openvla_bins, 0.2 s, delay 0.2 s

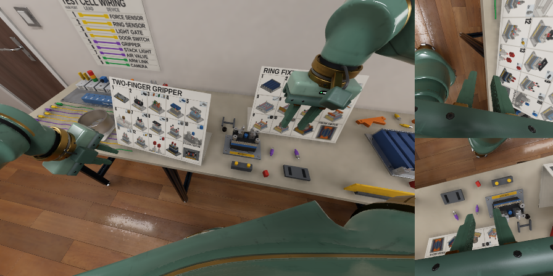R 221 -38 353, 0 61 80, -98 -15 12, 31. L -293 54 413, 16 29 94, 46 -87 19, 25. Base. Camera 553, 0 -61 -80

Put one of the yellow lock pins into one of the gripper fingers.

128 128 128 128 128 128 71 128 128 128 128 128 128 57 111 98 128
